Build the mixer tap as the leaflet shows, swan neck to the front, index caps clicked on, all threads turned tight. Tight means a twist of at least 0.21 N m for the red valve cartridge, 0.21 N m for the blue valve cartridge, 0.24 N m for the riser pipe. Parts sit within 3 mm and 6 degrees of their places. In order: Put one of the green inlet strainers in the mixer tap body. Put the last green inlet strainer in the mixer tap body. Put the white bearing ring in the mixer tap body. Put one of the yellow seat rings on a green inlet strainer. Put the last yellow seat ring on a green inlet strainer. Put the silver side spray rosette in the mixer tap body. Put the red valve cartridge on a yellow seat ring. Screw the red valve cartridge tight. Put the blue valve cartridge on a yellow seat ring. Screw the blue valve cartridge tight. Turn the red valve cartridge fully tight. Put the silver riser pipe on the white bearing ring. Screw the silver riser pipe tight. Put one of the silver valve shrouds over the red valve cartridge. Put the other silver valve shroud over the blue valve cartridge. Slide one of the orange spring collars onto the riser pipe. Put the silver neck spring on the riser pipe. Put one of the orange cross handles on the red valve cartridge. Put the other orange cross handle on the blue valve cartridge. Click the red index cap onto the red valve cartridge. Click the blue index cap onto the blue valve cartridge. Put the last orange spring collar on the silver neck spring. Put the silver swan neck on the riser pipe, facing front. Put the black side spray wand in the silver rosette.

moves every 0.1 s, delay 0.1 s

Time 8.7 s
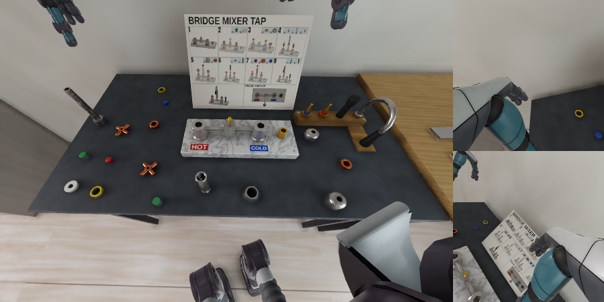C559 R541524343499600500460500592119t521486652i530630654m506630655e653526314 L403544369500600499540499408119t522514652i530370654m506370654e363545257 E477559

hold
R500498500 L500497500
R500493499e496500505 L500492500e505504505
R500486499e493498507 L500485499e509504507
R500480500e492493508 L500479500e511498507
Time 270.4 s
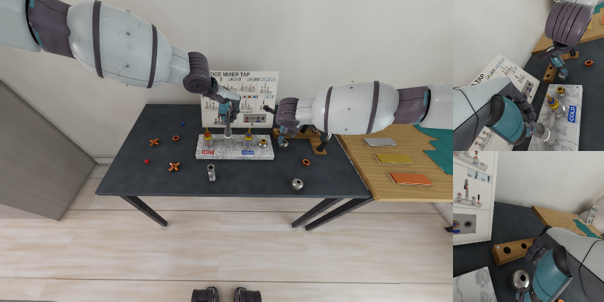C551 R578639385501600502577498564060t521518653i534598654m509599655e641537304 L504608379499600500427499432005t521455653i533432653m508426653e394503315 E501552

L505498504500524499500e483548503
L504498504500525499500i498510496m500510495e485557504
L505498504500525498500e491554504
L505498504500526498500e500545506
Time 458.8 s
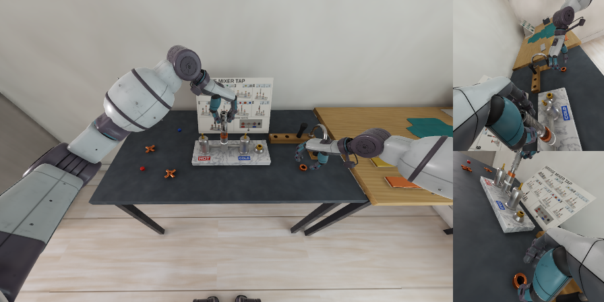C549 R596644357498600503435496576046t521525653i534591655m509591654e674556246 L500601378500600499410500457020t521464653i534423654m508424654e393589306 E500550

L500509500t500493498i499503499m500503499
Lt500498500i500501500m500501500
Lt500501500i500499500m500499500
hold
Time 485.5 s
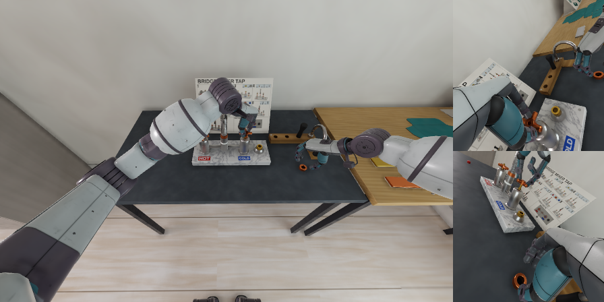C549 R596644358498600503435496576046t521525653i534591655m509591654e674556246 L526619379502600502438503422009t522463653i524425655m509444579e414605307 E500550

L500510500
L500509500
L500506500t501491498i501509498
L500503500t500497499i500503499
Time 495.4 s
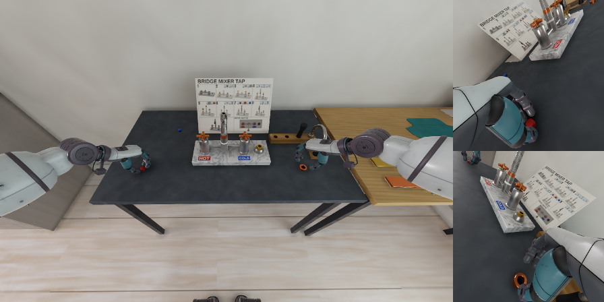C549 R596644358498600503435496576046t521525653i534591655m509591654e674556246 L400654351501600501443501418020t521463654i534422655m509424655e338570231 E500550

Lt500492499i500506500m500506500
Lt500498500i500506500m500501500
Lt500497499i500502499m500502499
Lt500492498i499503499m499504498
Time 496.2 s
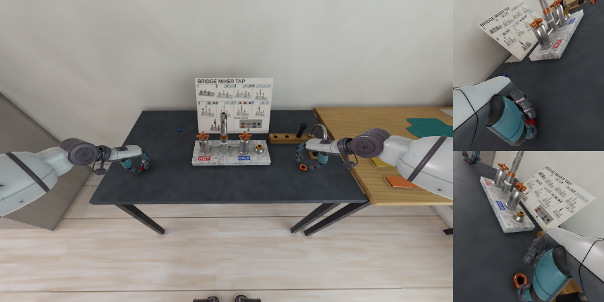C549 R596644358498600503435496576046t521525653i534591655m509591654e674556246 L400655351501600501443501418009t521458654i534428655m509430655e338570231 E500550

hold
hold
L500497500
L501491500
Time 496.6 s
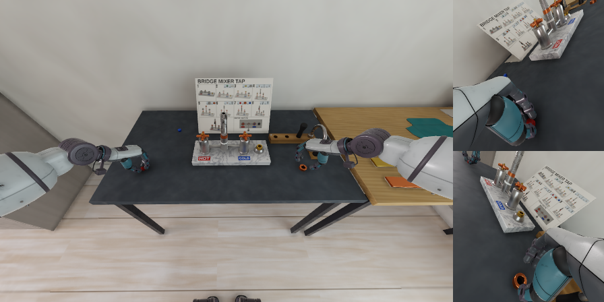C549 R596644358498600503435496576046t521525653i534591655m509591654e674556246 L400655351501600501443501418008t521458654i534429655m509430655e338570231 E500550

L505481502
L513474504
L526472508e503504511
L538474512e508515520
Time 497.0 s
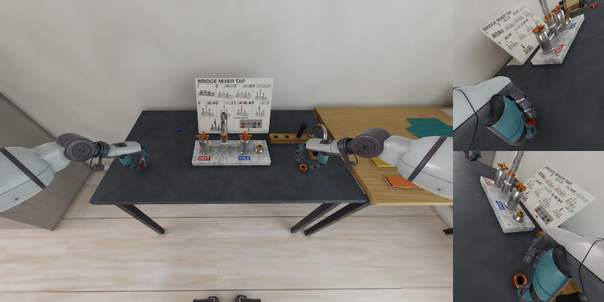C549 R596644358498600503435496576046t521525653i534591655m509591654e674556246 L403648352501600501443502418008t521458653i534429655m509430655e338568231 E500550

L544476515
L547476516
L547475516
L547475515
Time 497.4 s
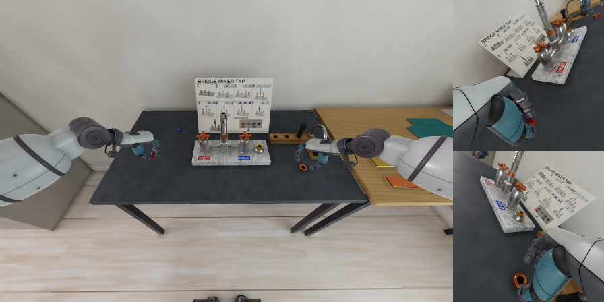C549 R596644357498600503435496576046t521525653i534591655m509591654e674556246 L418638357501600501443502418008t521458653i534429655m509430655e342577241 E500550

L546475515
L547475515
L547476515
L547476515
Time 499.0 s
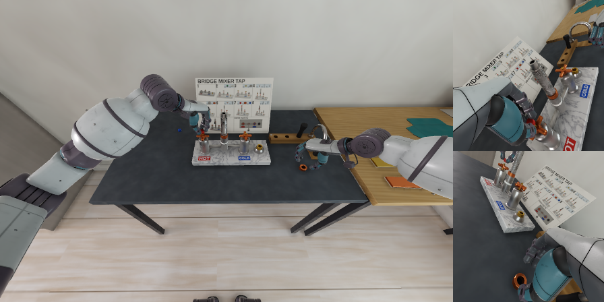C549 R596644358498600503435496576046t521525653i534591655m509591654e674556246 L475615377501600502443502418008t522458653i534429655m509430655e375596285 E500550

hold
L500503500
L500505500m500504499
L500505501
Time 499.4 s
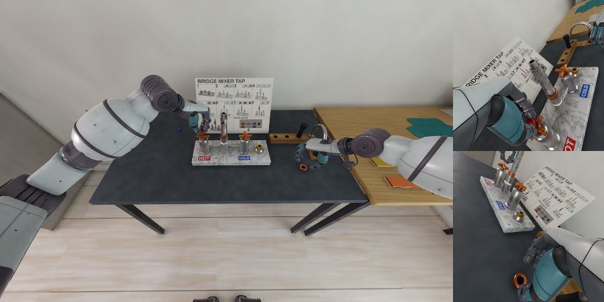C549 R596644357498600503435496576046t521525653i534591655m509591654e674556246 L475616377501600502443502418009t521458653i533428655m509430654e375596285 E500550

L499504501
hold
L499501499
L500501499
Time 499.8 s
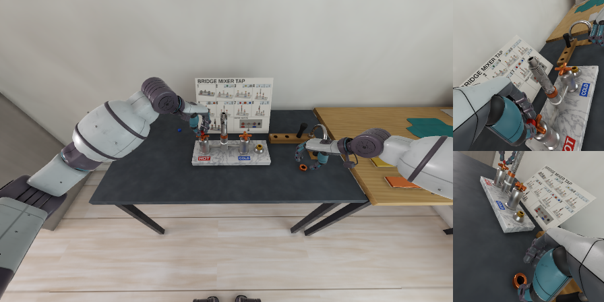C549 R596644357498600503435496576046t521525653i534591655m509591654e674556246 L475617377501600502443502418009t521458653i533428655m509430655e375597285 E500550

L501501499
L502501499
L502501500
L501501501
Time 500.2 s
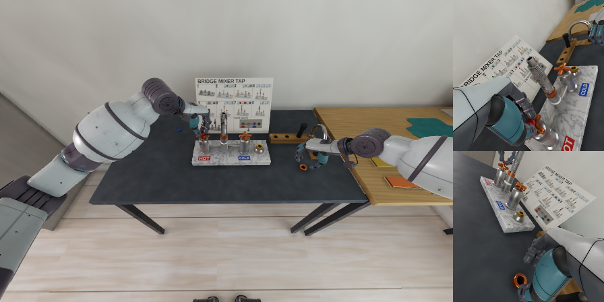C549 R596644357498600503435496576046t521525653i534591655m509591654e674556246 L475618377501600502443502418009t521458653i533428655m509430655e375597284 E500550

L500501502
hold
L499501500
Lt501488497
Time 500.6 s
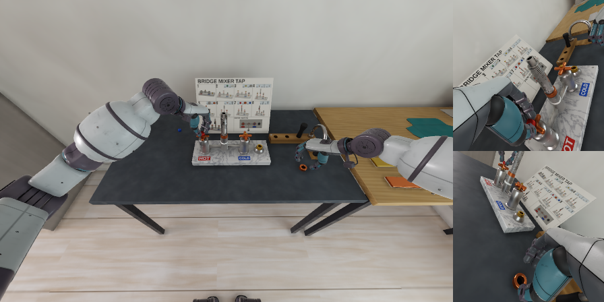C549 R596644358498600503435496576046t521525653i534591655m509591654e674556246 L475618377501600502443502418009t521458653i533429655m509430655e375597285 E500550

Lt501487497i499507498m500505498
hold
hold
L500502500t501486495i498508497m500506497
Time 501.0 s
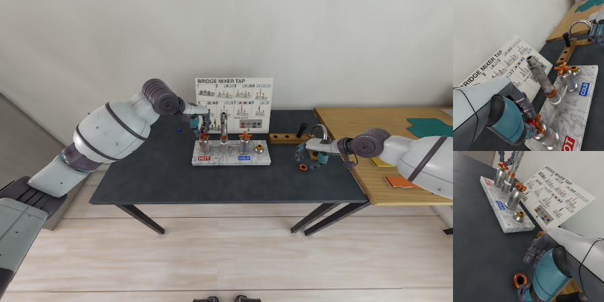C549 R596644358498600503435496576046t521525653i534591655m509591654e674556246 L475618377501600502443502418008t521458654i534429655m509430655e375597284 E500550

L500504500t502480493i498510496m499509496
L500506500i498511496
L500509500t502478493i498512496m499509496
L500511501
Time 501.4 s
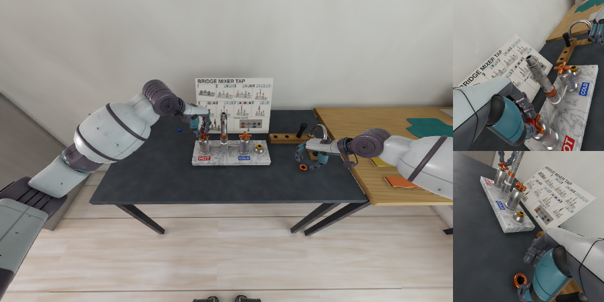C549 R596644358498600503435496576046t521525653i534591655m509591654e674556246 L475619377502600502443503418007t521457653i534429654m509431655e375598284 E500550

L500511501i497511496m500509496
L500511501
Lt503478492i498510496m499510495
L500507501
L500504501
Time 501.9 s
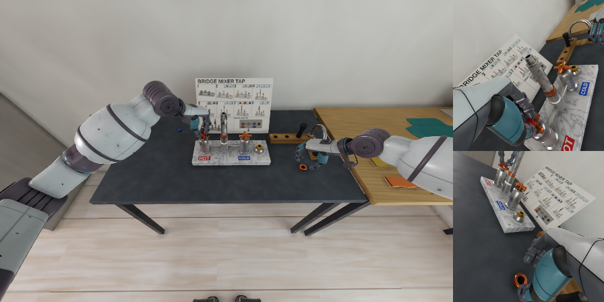C549 R596644358498600503435496576046t521525653i534591655m509591654e674556246 L475619377502600502443503418007t521458653i534430654m508432654e375598284 E500550

L500500501
L500497501
L500497501
hold
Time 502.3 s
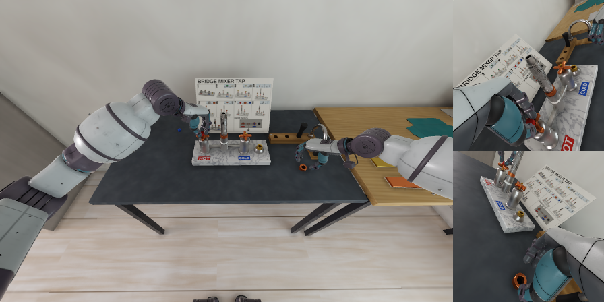C549 R596644357498600503435496576046t521525653i534591655m509591654e674556246 L475619377501600501443502418006t521458653i535430654m508432654e375598284 E500550

hold
Lt501489497i498505498m500505498
Lt500501500i500501500m500501500
Li500499500m500499500
hold
Lt500500499i500499499m500499499
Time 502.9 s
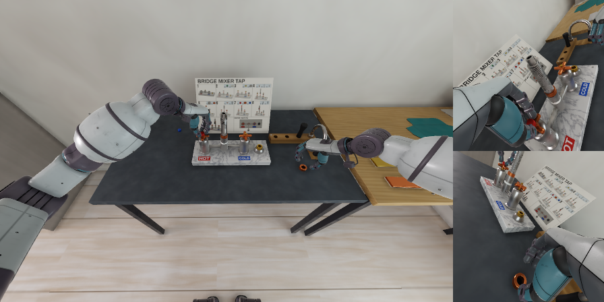C549 R596644357498600503435496576046t521525653i534591655m509591654e674556246 L475618377501600502443502418010t521460654i535429655m508431654e375598284 E500550

Li500499500m500498500
Lt500504500i500495500m500494500
Lt500507500i499492500m500490500
Lt500506500i499493500m501492500
Lt500502500
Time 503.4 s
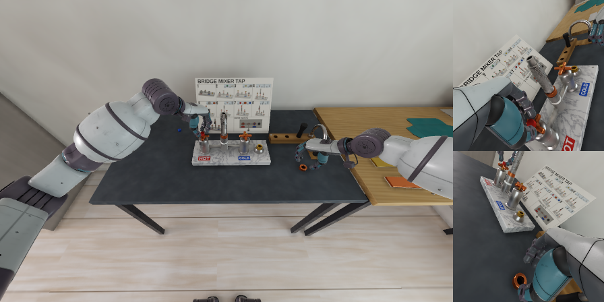C549 R596644357498600503435496576046t521525653i534591655m509591654e674556246 L475618377501600502443502418019t521463653i535424654m508425654e375598284 E500550

Lt500499500m501498500
hold
L500498500m500499500
L500494500t500499500
L500486500
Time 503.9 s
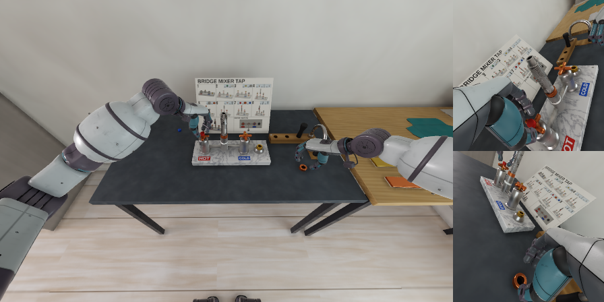C549 R596644357498600503435496576046t521525653i534591655m509591654e674556246 L475618377501600502443502418025t521465653i534420654m509420654e375598284 E500550

L499477501
L492481508t500504500i500496500m500496500
L481497521
L471513530
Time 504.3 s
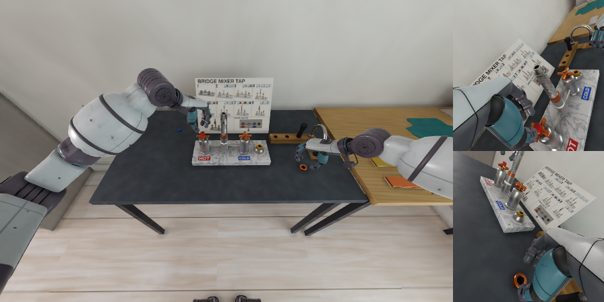C549 R596644358498600503435496576046t521525653i534591655m509591654e674556246 L474610378501600502443502418026t521465653i534419654m509419654e375595287 E500550

L467522534e495497497
L467525534
L468525534
L468525533
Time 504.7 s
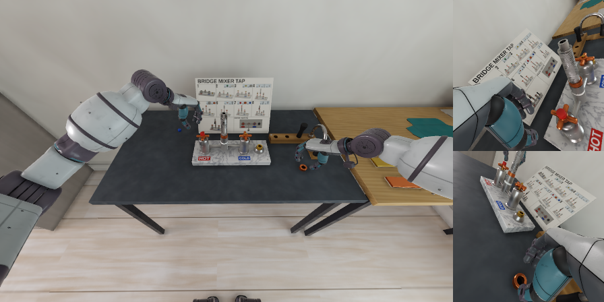C549 R596644357498600503435496576046t521525653i534591655m509591654e674556246 L461618391501600501443502418032t521468653i534416654m509416654e374593286 E500550

L468525533
L468525533
L468525534
L468525534
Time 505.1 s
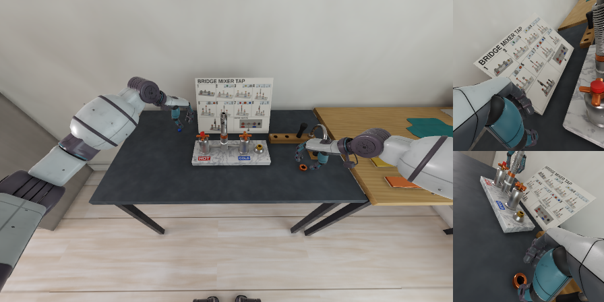C549 R596644357498600503435496576046t521525653i534591655m509591654e674556246 L447629405502600501443502418032t521468653i534416654m509416654e375594287 E500550

L469525533
L475524527
L481523520
L489521512
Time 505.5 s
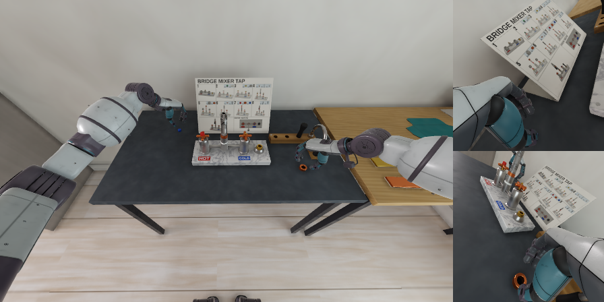C549 R596644357498600503435496576046t521525653i534591655m509591654e674556246 L434639418502600501443502418032t521468653i534416654m509416654e380595291 E500550

L495516505
L499509501
hold
hold
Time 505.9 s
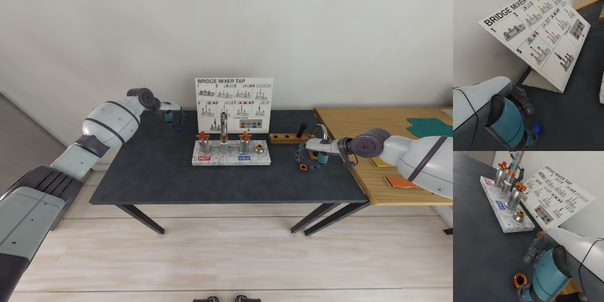C549 R596644357498600503435496576046t521525653i534591655m509591654e674556246 L431646421502600501443502418032t521469653i534416654m509416654e383597292 E500550

hold
hold
L500505500
L500509500
L500515500
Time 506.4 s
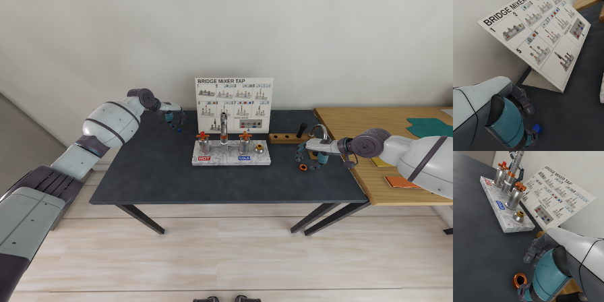C549 R596644358498600503435496576046t521525653i534591655m509591654e674556246 L431647422501600502443502418032t521468653i534416654m509416654e383597292 E500550

L500518500
L501517500
L500512500e501500500
Le499498500
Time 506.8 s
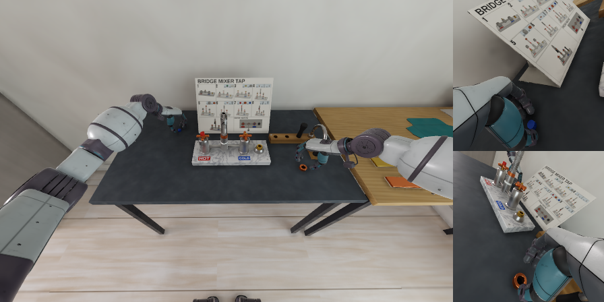C549 R596644357498600503435496576046t521525653i534591655m509591654e674556246 L431653421501600502443502418032t521469653i534416654m509416654e384600292 E500550

L499502500
hold
Lt500498500i500501500m500501500
Lt500495500i500504500m500504500
hold
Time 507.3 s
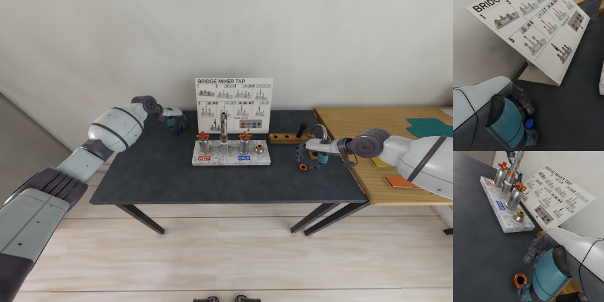C549 R596644358498600503435496576046t521525653i534591655m509591654e674556246 L431655422501600502443502418032t521468653i534416654m509416654e384599292 E500550

Lt500495500i500504500m500504500
Lt500495500i500504500m500504500
Li500504500m500504500
Lt500495500i500504500m500504500
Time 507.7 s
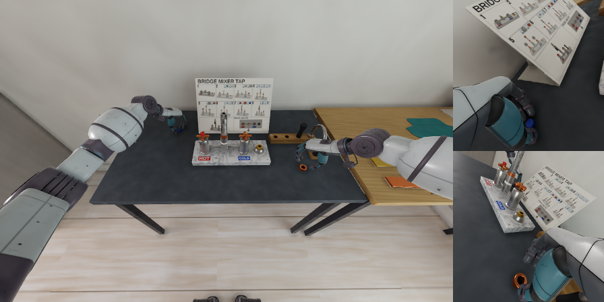C549 R596644358498600503435496576046t521525653i534591655m509591654e674556246 L431655422501600501443502418024t521465653i534421654m509421654e384599292 E500550

Lt500494499i500504500m500504500
Lt500494499i500504500m500504500
Lt500494499i500504500m500504500
Lt500496500i500505500m500504500
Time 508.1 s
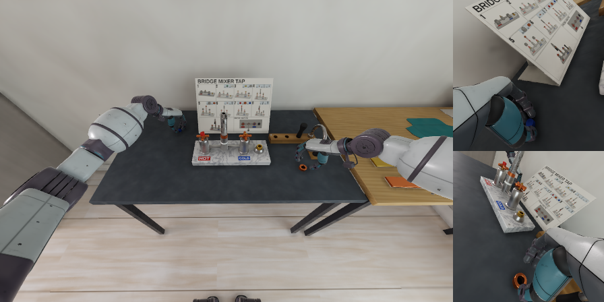C549 R596644358498600503435496576046t521525653i534591655m509591654e674556246 L431655422501600501443502418015t521461653i534426654m509426654e384599292 E500550

Lt500501500i500505500m500504500
Lt500498500i499501500m500500499
Lt501493498i499502499m500501499
Lt502488497i498503498m500502498
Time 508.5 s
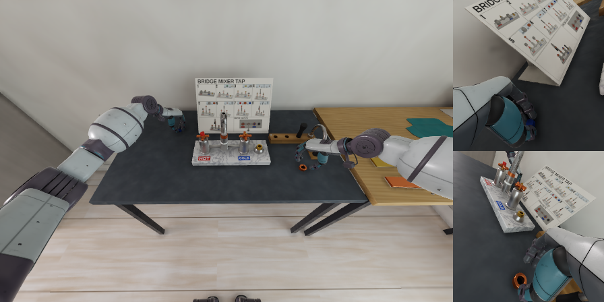C549 R596644358498600503435496576046t521525653i534591655m509591654e674556246 L431655422501600502443502418011t521461653i534429655m509429654e384599292 E500550

Lt502488496i499504498m500504498
Lt501488497i499506498m499505498
Lt501489497
hold
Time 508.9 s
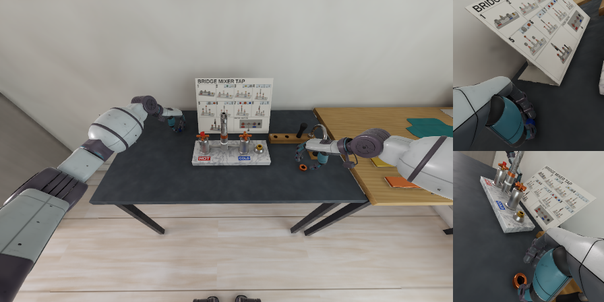C549 R596644358498600503435496576046t521525653i534591655m509591654e674556246 L431655422501600502443502418009t521458653i534428655m509429653e384599292 E500550

Lm500504499
hold
L500501500
L500497500
L500491500
L500479500
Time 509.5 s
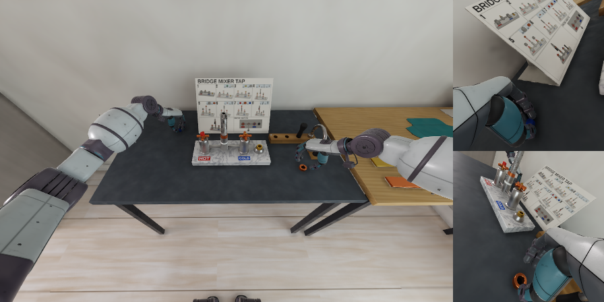C549 R596644358498600503435496576046t521525653i534591655m509591654e674556246 L431655422501600502443502418009t521458653i534429655m509429654e384599292 E500550

L500468500
L500457500
L500450500
L500445500
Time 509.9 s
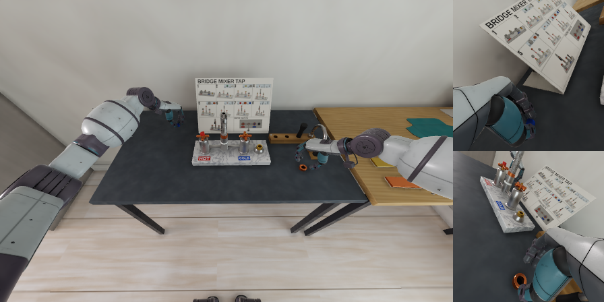C549 R596644358498600503435496576046t521525653i534591655m509591654e674556246 L431642422501600502443502418009t521458653i534429655m509429654e382595293 E500550

L500445500
L500444500499500500500e494476509
L501445500e495475510
L508447502e501477513
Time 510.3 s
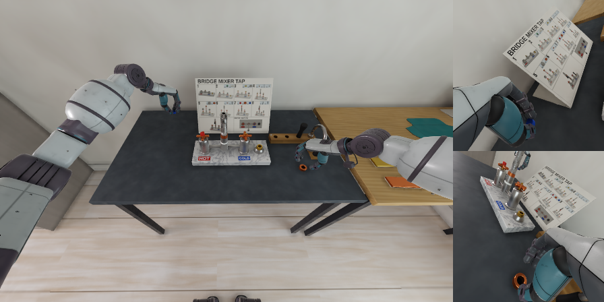C549 R596644358498600503435496576046t521525653i534591655m509591654e674556246 L431619422501600502443502418009t521458653i534429655m509429654e379587296 E500550

L517452505e508480517
L533466511
L545483515
L553495516
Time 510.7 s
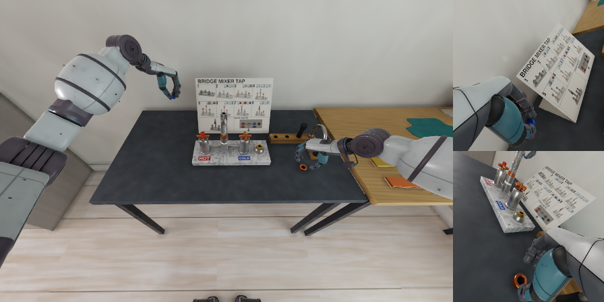C549 R596644358498600503435496576046t521525653i534591655m509591654e674556246 L435600423501600502443502418009t521458653i534429655m509429654e382578303 E500550

L554498516
L554500510
L554500502
L554501492e520503509
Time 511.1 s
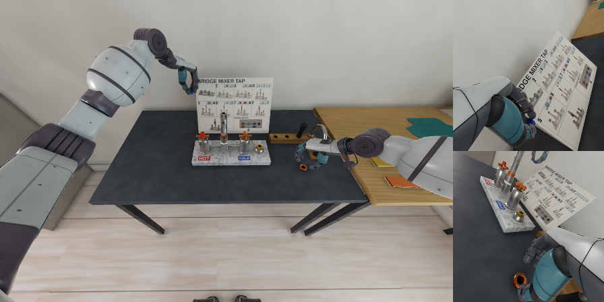C549 R596644357498600503435496576046t521525653i534591655m509591654e674556246 L460597430501600501443501418009t521458653i534429655m509429654e396577313 E500550

L552500484
L549500475
L546500469
L543501464
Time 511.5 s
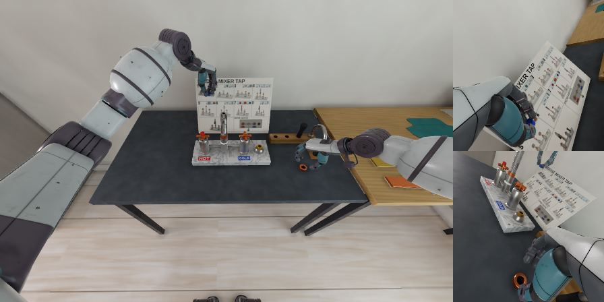C549 R596644358498600503435496576046t521525653i534591655m509591654e674556246 L482597425501600501443502418009t521458653i534429655m509429654e403579316 E500550

L539500462
L536500459
L535500457e503508497
L535501457e504507498
